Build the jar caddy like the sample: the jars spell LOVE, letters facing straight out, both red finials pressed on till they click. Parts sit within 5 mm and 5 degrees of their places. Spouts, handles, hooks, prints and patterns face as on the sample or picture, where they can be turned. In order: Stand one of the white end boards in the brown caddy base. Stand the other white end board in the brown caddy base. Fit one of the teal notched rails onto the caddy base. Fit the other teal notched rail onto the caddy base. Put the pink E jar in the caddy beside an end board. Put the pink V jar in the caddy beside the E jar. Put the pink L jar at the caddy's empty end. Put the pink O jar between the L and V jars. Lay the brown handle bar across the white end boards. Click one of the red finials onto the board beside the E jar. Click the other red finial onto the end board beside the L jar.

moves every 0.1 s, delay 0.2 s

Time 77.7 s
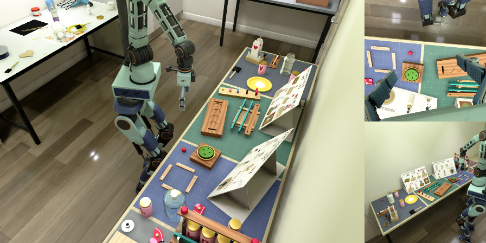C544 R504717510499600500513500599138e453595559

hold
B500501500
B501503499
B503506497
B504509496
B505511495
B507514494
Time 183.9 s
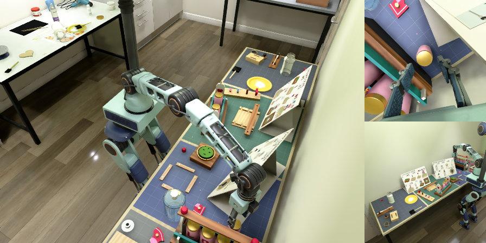C544 R556752373500600500578500563061e503661439

R500517500
R500517500
R500515500
R500510500
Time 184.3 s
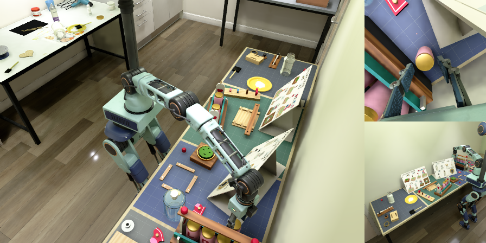C544 R556759373500600500577500563061e503664438

hold
hold
R500499500500500500460
R500500500500500500460
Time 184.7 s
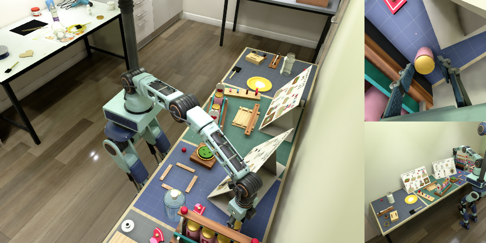C544 R556761373500600500578500563061e503666438

R500500500500500500460
R500500500500500500460
R500501500500500500490
R500501500500500500490
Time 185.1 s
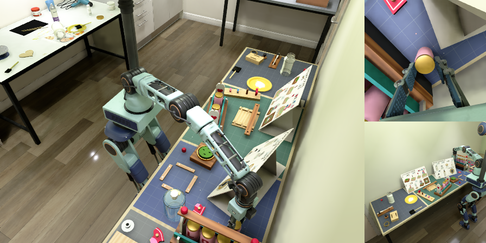C544 R556761373500600500578500563046e503666438

R500501500500500500490
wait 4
R500491500
R500482500
R500475500499500499500
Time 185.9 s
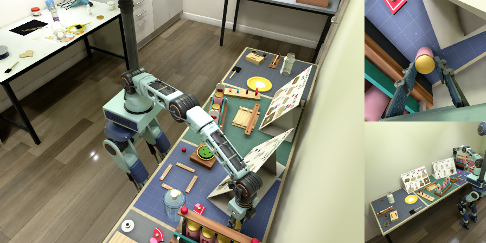C544 R556761373500600500578500563045e503665438

R500474500498500499500
R500466500497500498500
R501457500497500497500
R501448500496500496500
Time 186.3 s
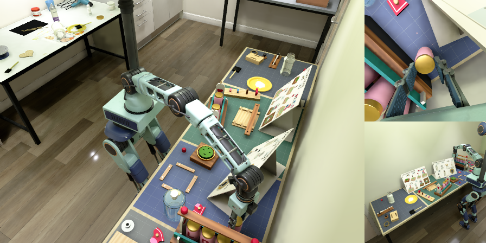C544 R556750373501600498577500563045e502655440

R501446501496500497500
R503444503497500497500
R506444506497500498500
R509446510497501497500
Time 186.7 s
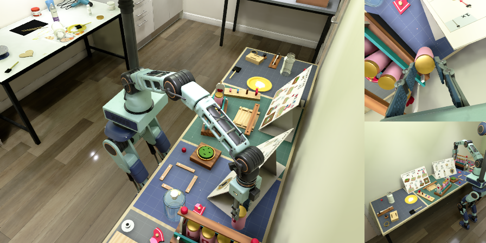C544 R557728373506599492577500563045e497639446

R511447512497501497500
R511448513497501496500
R512449514497501496500
R515458520498502496500
